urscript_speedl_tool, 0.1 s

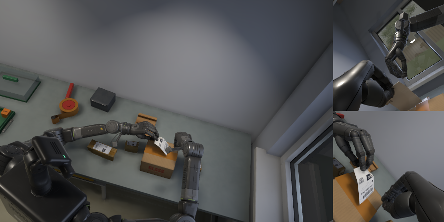R 240 1157 712, -2 99 13, -15 -13 98, 0, tips 14 39 124, 22 48 125, 4 49 125, -12 51 121, -28 53 110. L 135 1171 753, 87 48 -13, -47 88 7, 0, tips 15 -41 123, 20 -52 125, 4 -52 125, -12 -46 121, -27 -50 109. Base. Camera 1387, 13 77 62, 99 -16 0

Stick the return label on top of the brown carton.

speedl(in_tool([0.000, 0.000, 0.000, 0.00, 0.00, 0.00]), a=5) # right
rq_move(255) # right
set_thumb([0.000, 0.000, 0.000]) # right
set_index([0.000, 0.000, 0.000]) # right
set_middle([0.000, 0.000, 0.000]) # right
set_ring([0.000, 0.000, 0.000]) # right
set_little([0.000, 0.000, 0.000]) # right
speedl(in_tool([0.030, -0.029, 0.057, 0.02, 0.15, 0.10]), a=5) # left
rq_move(255) # left
set_thumb([0.000, 0.000, 0.000]) # left
set_index([0.000, 0.000, 0.000]) # left
set_middle([0.000, 0.000, 0.000]) # left
set_ring([0.000, 0.000, 0.000]) # left
set_little([0.000, 0.000, 0.000]) # left
set_base([0.000, 0.000, 0.00])
